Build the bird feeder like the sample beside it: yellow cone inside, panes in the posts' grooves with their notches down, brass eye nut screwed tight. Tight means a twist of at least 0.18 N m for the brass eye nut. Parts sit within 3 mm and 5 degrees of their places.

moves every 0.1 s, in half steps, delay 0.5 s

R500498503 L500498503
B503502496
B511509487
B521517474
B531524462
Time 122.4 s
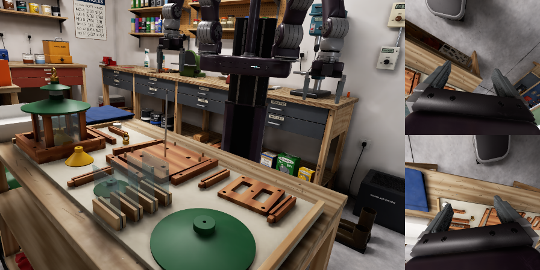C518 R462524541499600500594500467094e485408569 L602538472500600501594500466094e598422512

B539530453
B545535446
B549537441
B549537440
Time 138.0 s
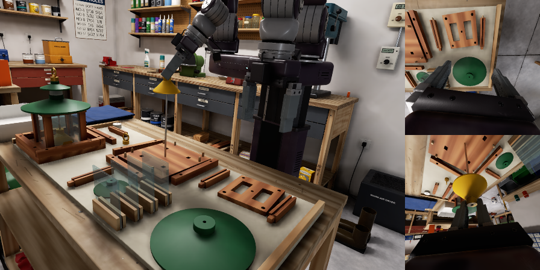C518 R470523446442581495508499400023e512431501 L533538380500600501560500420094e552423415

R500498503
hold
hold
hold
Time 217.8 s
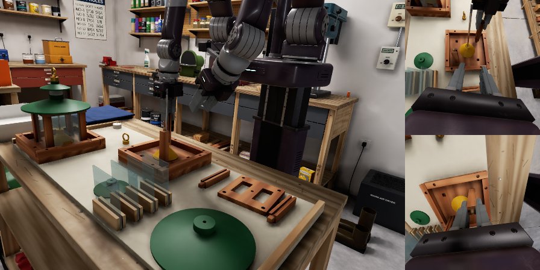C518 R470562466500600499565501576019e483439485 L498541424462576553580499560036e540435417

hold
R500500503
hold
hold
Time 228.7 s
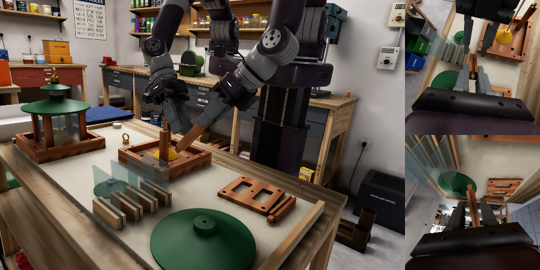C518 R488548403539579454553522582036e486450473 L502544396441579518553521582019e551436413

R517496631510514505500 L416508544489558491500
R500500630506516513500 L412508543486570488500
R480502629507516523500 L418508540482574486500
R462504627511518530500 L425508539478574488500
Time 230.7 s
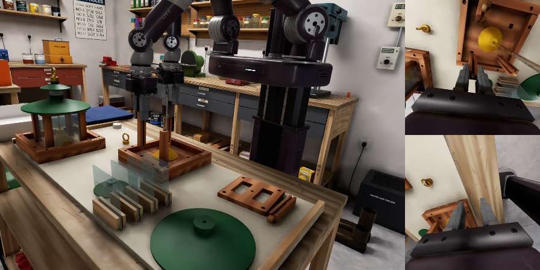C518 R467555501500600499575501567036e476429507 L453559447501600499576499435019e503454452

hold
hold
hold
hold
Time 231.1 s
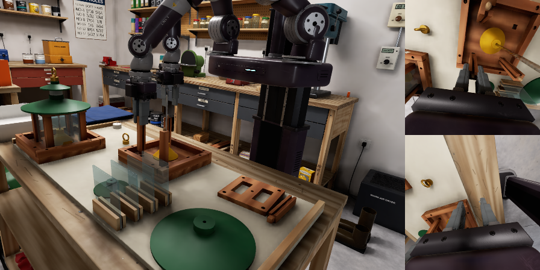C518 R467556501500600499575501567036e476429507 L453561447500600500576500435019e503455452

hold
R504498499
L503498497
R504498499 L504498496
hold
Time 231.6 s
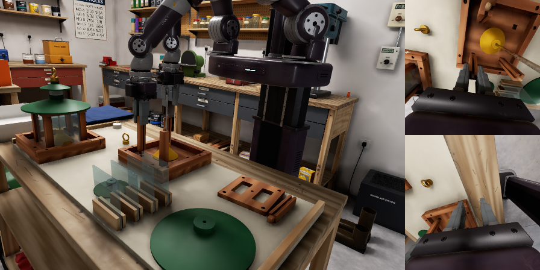C518 R467556501500600499575501567036e476429507 L453561447500600500576500435019e503455452

hold
hold
L503500500
L503504500
L504508499501500499500
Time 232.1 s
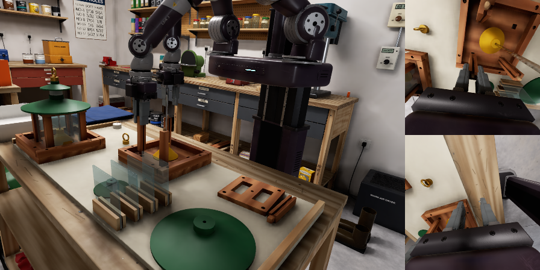C518 R467555501500600499575501567036e476429506 L453561446500600500576500435019e503455451

L503508500
L503508500500500500500
L503508500
L503508500
L503508500
L503506500
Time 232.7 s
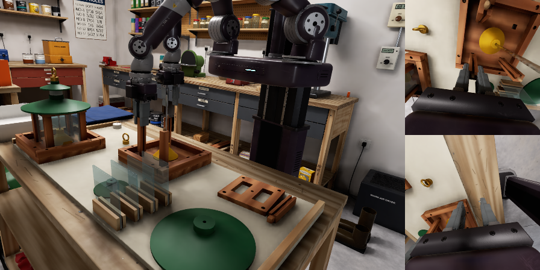C518 R467555501500600499575501567036e476429506 L453563446501600500576499435019e502457451

L503504500
L503504500
hold
hold
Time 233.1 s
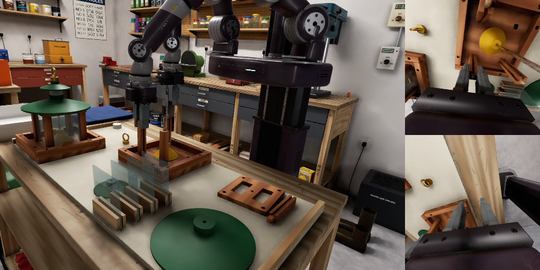C518 R467555501500600499575501567036e476429506 L453565446501600500576499435019e502458451

hold
L503498500500500500510
L503498500500500500509
hold
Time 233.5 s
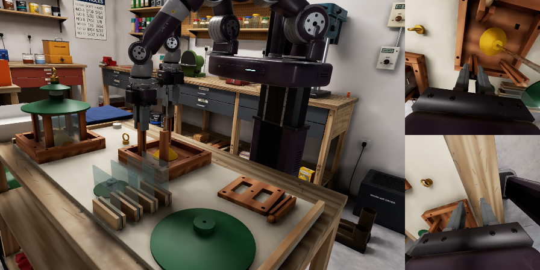C518 R467556501500600499575501567036e476429506 L453566446501600500576499435019e502459451

hold
hold
hold
hold
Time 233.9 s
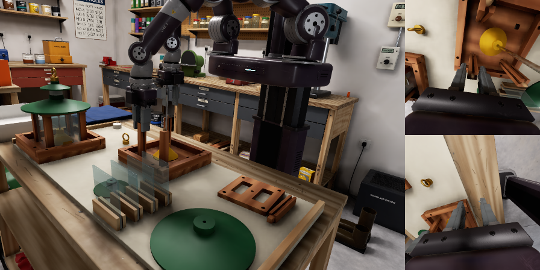C518 R467556501500600499575501567036e476429506 L453566446501600500576499435029e502459451

hold
L503484500
L503470500
L503458500
L506450497500500500506
L516442491503500500500
L532444482504502502500
L560460464507502502500
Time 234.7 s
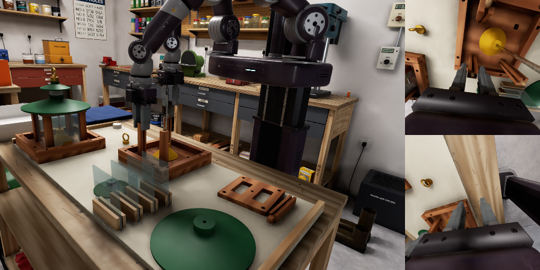C518 R467556500500600499575501567036e476429506 L453564446501600500576499435028e502458451

L586480449508502503500
L599500439510502505500
L600516438510502508500
L600526438507502510500
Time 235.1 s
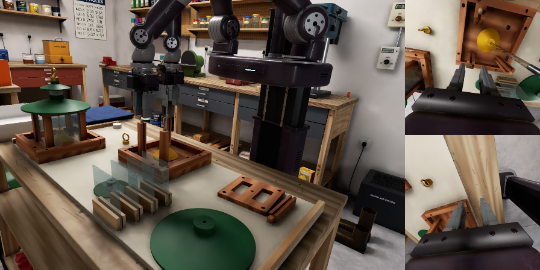C518 R467556501500600499575501567036e476429506 L456552444500600502575501434034e507446450

L600530438502502511500
L602532434499500511500
L605532431497498511500
L606534430494498511500
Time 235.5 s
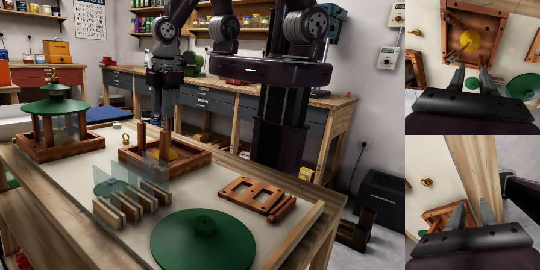C518 R468555500500600499575501567036e476429506 L475551432495599509574509434034e518437440

L605534431490498509500
L608534431487496504500
L608534431487496501500
L606534430487496498500
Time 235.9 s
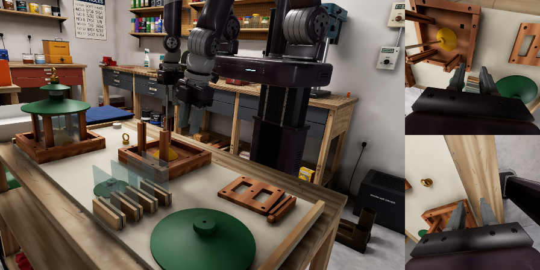C518 R467555500500600499575501567036e476429506 L497558417486598510573517434034e531438429

L606536430487496495500
L602536434490496495500
L595538440493498495500
L579538450493500495500
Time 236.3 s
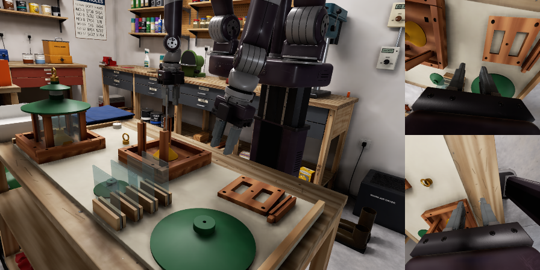C518 R468555500500600499575501567036e476429506 L520565402480598503573517434034e548444422

L563540459
L539540472
L519538482499498499500
L506530492
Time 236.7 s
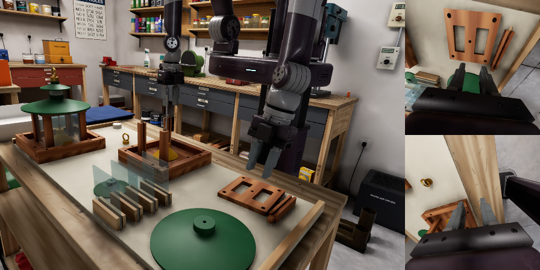C518 R468555500500600499575501567036e476429506 L541573388482598497575512435034e560452415

L501518499
L499506501499500499500
L500500503
hold
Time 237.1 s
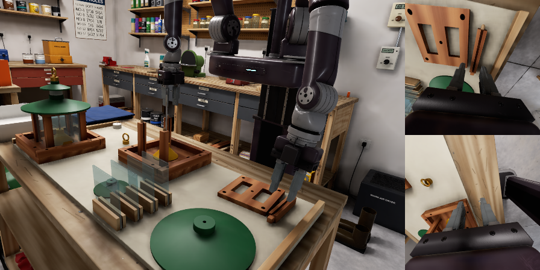C518 R468555500500600499575501567036e476429506 L550582381483598496575510435034e565461410

hold
hold
hold
hold
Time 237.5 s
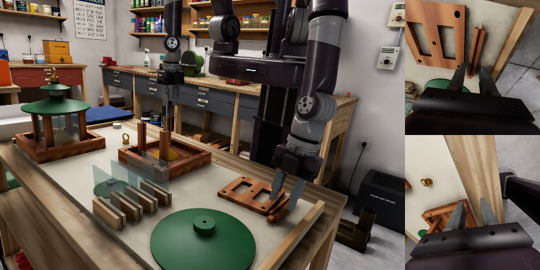C518 R468555500500600499575501567036e476429506 L550585381484599495575509435034e565464410

L500498503
hold
L500498503
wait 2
L497508500
L494518500
L494520500
L497514500
L500506500
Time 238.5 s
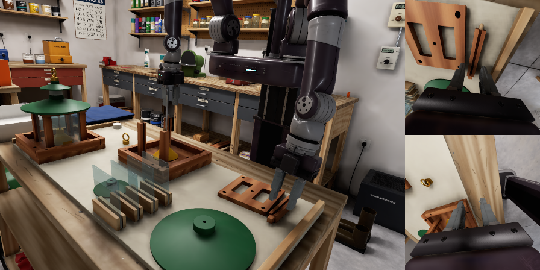C518 R468555500500600499575501567036e476429506 L550585381484599495575509435034e565464410

hold
hold
L501498501500500500466
hold
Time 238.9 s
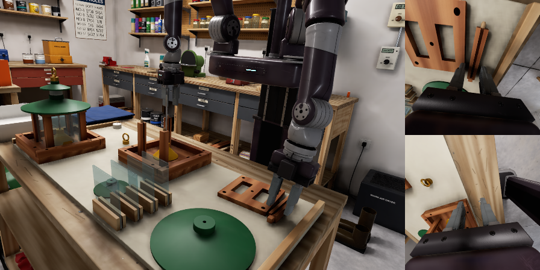C518 R468555500500600499575501567036e476429506 L549589381484599495575509435034e564467409

hold
hold
hold
hold
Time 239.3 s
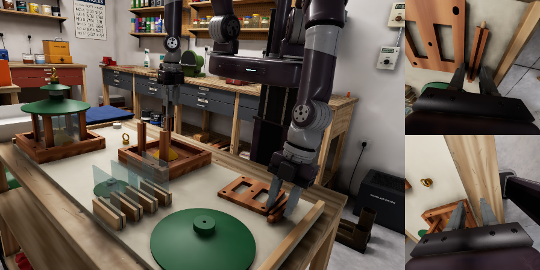C518 R468555500500600499575501567036e476429506 L549589380484599495575509435034e564468409

R510498491 L500486503
R525498477499498499500 L500472503501496501500
R553502463495498494500 L497462508508482506500
R579506453492496488500 L494458517518464511500
R604510451488492484500 L487462528526448514500
R625514450484490479500 L480470535533440516500
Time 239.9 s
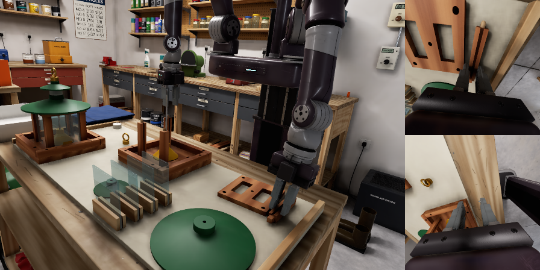C518 R468555500500600499575501567036e477429505 L549589381484599495575509435019e564467409

R634516451480488475500 L478478539536436516500
R631514448479488471500e555530504 L477484540539434513500
R616504432476488471500e531522474 L476486539542436510500
R593492409476488471500e520518463 L477488537543438509500
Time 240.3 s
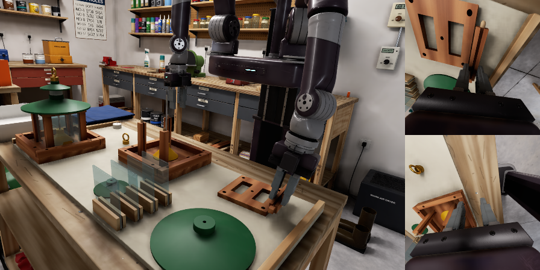C518 R481557491505600496573499569036e491432505 L548581383479598500586518452019e565460409

R559476389474488472500e503516456 L479488536545440505500
R528462377474488472500e485512454 L477484537547442503500
R497452375476490473500e471510453 L478484539545446502500e505502490
R476450379477492478500e477506475 L478486539544452501500e503506486
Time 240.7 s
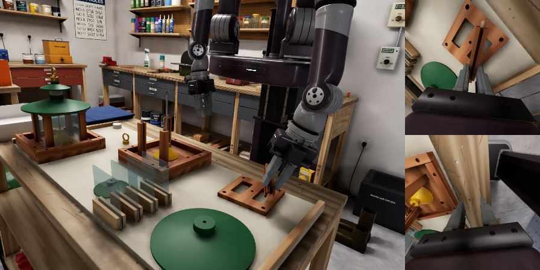C518 R509560479523596484566496575036e504439504 L543577391467593514594533505019e566457406

R468454385481494482500e468514459 L479486536540460499500e503504489
R472460395485494487500e480506469 L481484536534468499500e498502491
R479472408490498492500 L484486533526476498500
R488486424496500496500 L484486533517484498500
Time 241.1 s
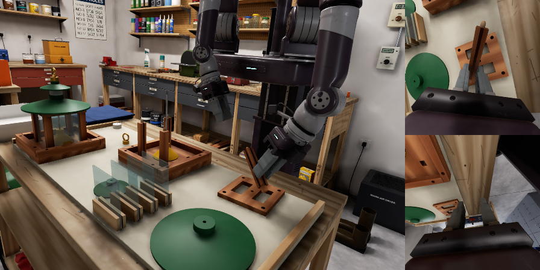C518 R520555454543586472558498581036e503441494 L538574399455585526579525556019e567458402

R500500446 L488486525508492500500
R510516466 L492492518503498500500
R512518481 L497494508
R510512491 L500496506
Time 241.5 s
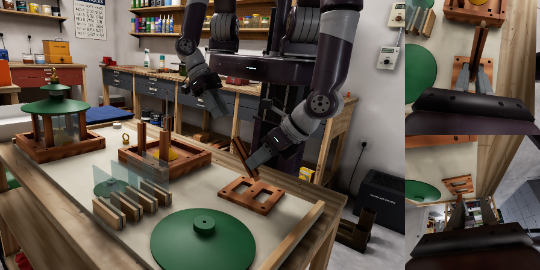C518 R515546433553578465554501584036e498444488 L534571405448578534561507579019e567458401

R504506499
hold
R500498503
hold
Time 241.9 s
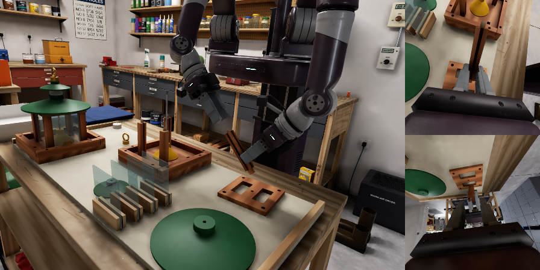C518 R515547419554576465554500584036e498450481 L531569410446576536555499584019e565457402

hold
hold
hold
R500498506
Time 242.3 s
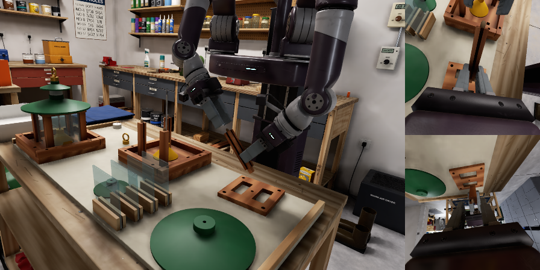C518 R516549418554576464554501584036e498451480 L531569410446576536555499583019e565457402

R498498507
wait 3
R507506499501502499500
R514516495503506497500
R522528491504506496500
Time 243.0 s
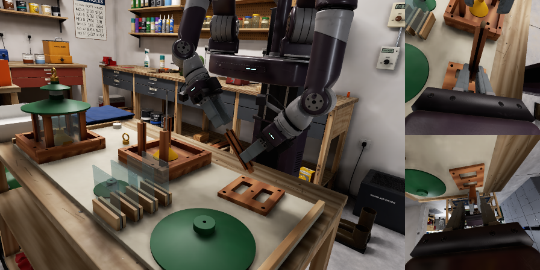C518 R515549419554576464554501584036e498451481 L531569410446576536555499583019e565457402

R527534488504506496500
R523528490
R516520494
R507510499 L500498503
R503500500
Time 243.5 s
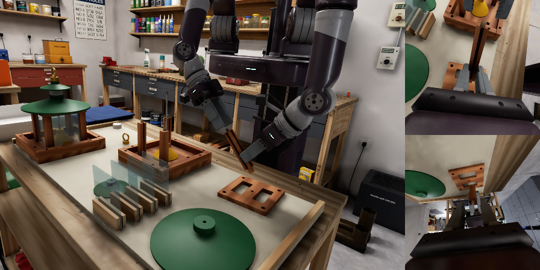C518 R517551418554576464556499583036e499453480 L531569410446576536555499583019e565457402

hold
R500498503500500500464
hold
hold
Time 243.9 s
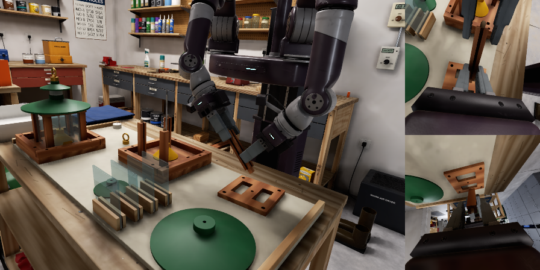C518 R522558415555576464558496581036e501459476 L531569410446576536555499583019e565457402

hold
hold
hold
L501498501500500500517
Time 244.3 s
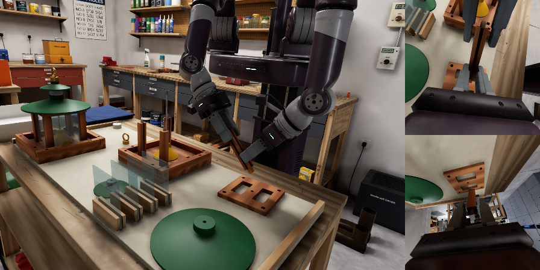C518 R522558415555576464558497581019e501459476 L531569410446576536555499583019e565457402

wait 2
L500498503
L503494500
L509486498
R497496508501502501500 L517474492
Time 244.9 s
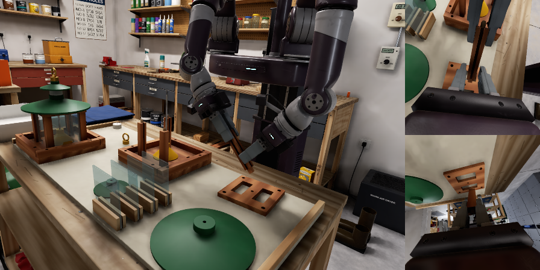C518 R522558415555576464558496581019e501459476 L531569410446576536555499583036e565457402

R489496515506508500500 L526462487
R478492526516516499500 L528460486
R467490538525526501500 L523464487
R461486544535538503500 L519472491
R460482548542550505500 L513482494
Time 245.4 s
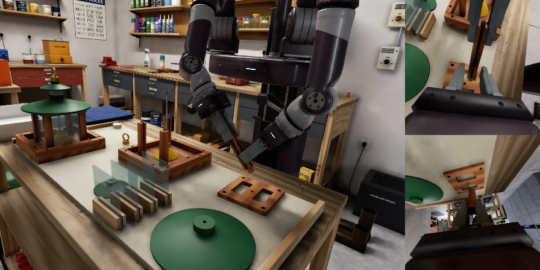C518 R522558415555576464558496581019e501458476 L533567409446576536555499584036e567454402

R460480548545556505500 L507490499
R460480545545560508500
R460482542542564510500
R461482544538564512500
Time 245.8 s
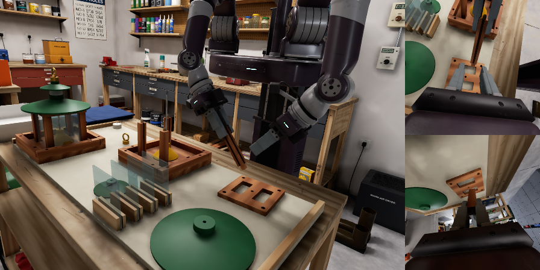C518 R516556421549581467570486570019e499451479 L538560406446576536555499584036e572448403

R461480546535566514500
R460480545532566517500
R460484545528564518500
R460492545523560517500
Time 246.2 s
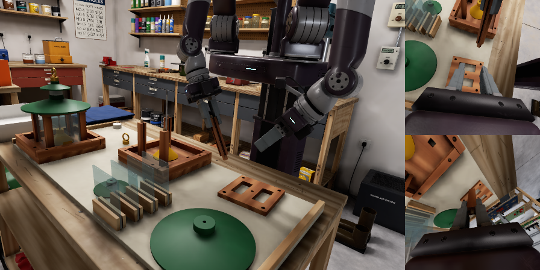C518 R507552431533592477593473526019e499440479 L539558405446576536555499583036e572447403

R464508541518552516500
R472530534515546516500
R481544523509534513500
R491548511504516507500
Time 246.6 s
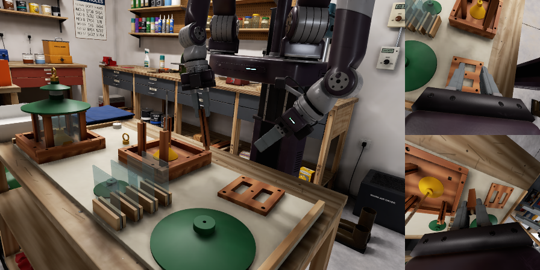C518 R499548440515598489595483473019e500431480 L539558405446576536555499583036e572447403

R498538507
R500524503
R500510503
R501504504
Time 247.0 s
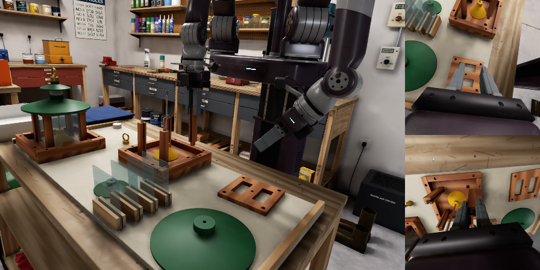C518 R492552447502600498579498439019e500433476 L539558405446576536555499583036e572447403

hold
R500498503500502500500
hold
hold
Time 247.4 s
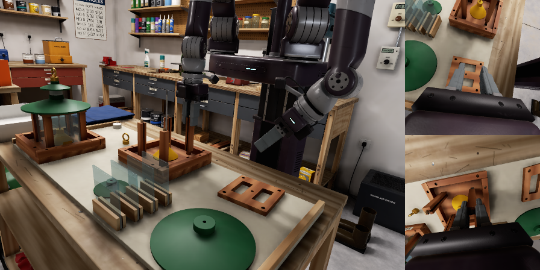C518 R491560448500600499576500436019e499438474 L539558405446576536555499583036e572447403

hold
hold
R501500504
R503504503499498501500
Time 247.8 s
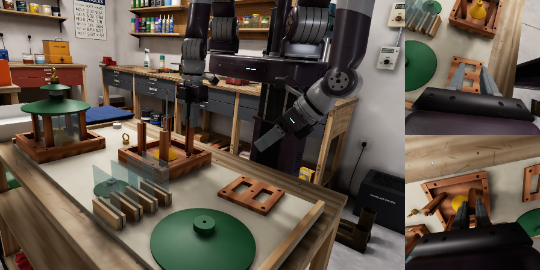C518 R491560448500600499576500435019e499438474 L539558405446576536555499583036e572447403

R503508503
R501508504499500501500
R500508503
R500508503
R500508503
R500508503
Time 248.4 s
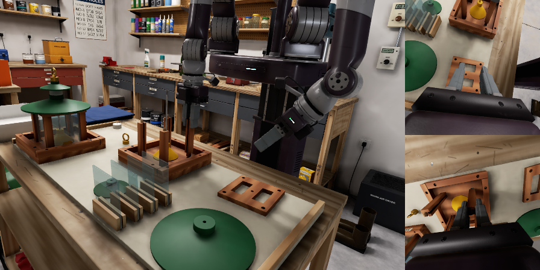C518 R491561448499600499576500436019e499438473 L539558405446576536555499583036e572447403

R500506503
R500506503
R500504503
hold
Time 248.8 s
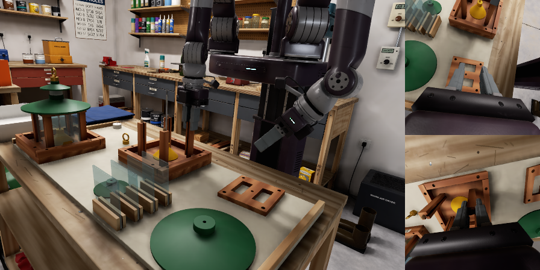C518 R491563448499600498576500435019e499441472 L539558405446576536555499583036e572447403

hold
R501498501500500500510
R501498501500500500509
hold
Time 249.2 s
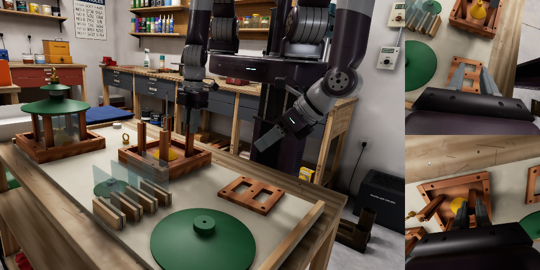C518 R491565448499600498576500435019e499442472 L539558405446576536555499583036e572447403

hold
hold
hold
hold
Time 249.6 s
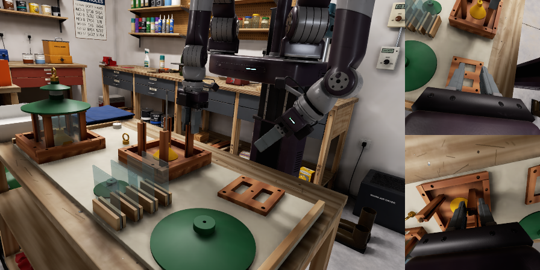C518 R491565448499600498576500435028e499442472 L539558405446576536555499583036e572447403

R500488503 L497492508500502494500
R500474503 L494488517502506487500
R500460503 L490482525502512476500
R500452506 L489478532502516463500
